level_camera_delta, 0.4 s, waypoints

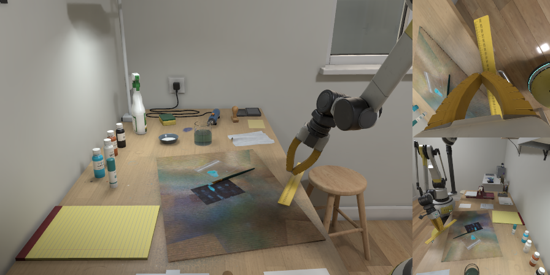R 276 501 973, -35 92 17, 83 39 -39, 0. Camera 1287, 0 36 93, 100 1 0

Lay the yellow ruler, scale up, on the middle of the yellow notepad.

R530493524508500518540
